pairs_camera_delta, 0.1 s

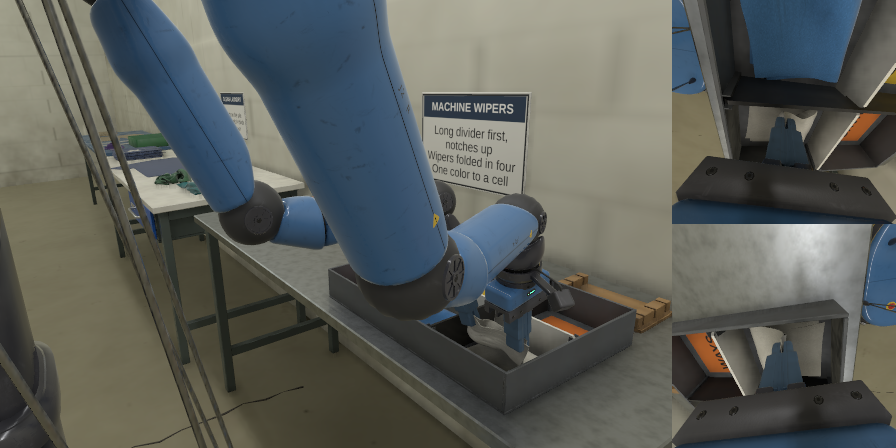R 298 191 799, 17 89 43, -83 37 -43, 3. L 243 169 885, 32 93 16, 83 -36 43, 2. Base. Camera 512, -5 -96 -29

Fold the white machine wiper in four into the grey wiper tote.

R: position x=-8 y=+15 z=-2 rotation rx=-0.8 ry=-0.1 rz=+0.6 grip=-3 | L: position x=-9 y=+15 z=+0 rotation rx=-0.2 ry=-0.4 rz=+1.4 grip=-2
